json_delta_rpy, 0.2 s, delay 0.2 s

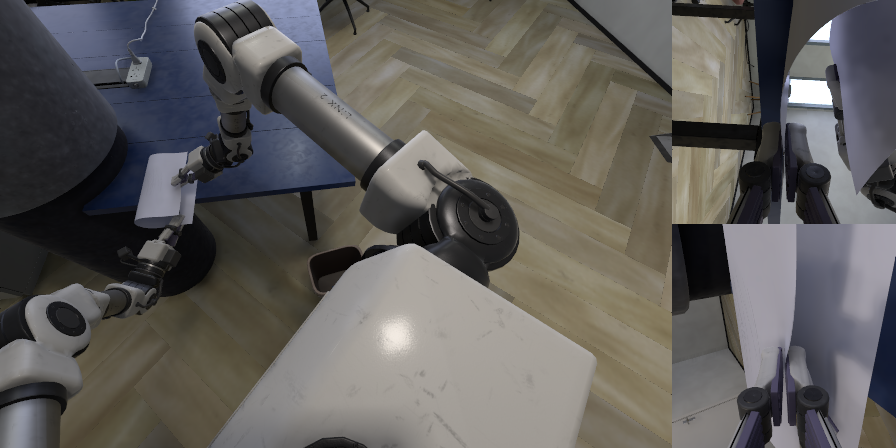R 719 -166 803, 60 63 -50, -34 -36 -87, 1. L 663 -92 750, 44 -90 -4, 2 -3 100, 1. Camera 96 -54 1413, 29 -38 -88, -80 -60 0

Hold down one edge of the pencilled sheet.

{"right": {"position": {"x": -1.7, "y": -1.9, "z": -3.3}, "grip": 0.00}, "left": {"grip": 0.00}}
